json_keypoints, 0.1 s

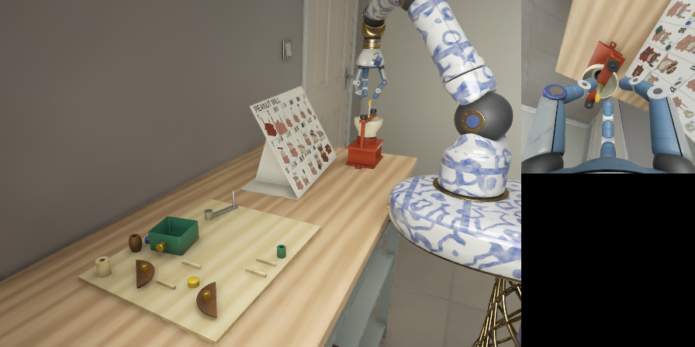R 409 -370 259, 1 0 -100, 100 -1 1, 38, tips 0 -27 146, 23 13 146, -24 13 146. Base. Camera 79 968 475, 46 -81 -35, -87 -49 -2
{"arm": {"points": [407.7, -370.5, 378.9, 379.8, -369.9, 258.7, 437.5, -370.6, 259.1], "thumb": [0.0, -26.7, 146.5], "index": [23.4, 13.4, 146.4], "middle": [-23.5, 13.3, 146.2]}, "base": [0.0, 0.0, 0.000]}

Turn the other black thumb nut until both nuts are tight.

{"arm": {"points": [407.7, -361.5, 374.7, 380.1, -366.2, 254.4, 437.0, -355.9, 254.9], "thumb": [0.0, -26.3, 146.5], "index": [23.0, 13.1, 146.3], "middle": [-23.1, 13.3, 146.1]}}
